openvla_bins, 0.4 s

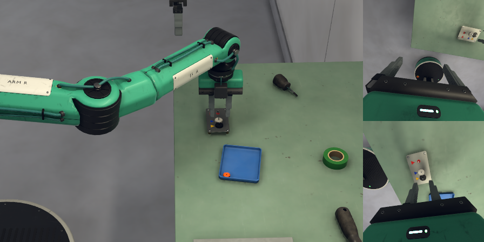R 102 -25 1600, 3 76 65, 100 0 -4, 30. L -9 -283 1692, 1 76 65, 2 65 -76, 110. Camera 1935, -1 -76 -65

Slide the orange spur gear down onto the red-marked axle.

132 174 69 129 135 134 0 128 128 128 128 128 128 255
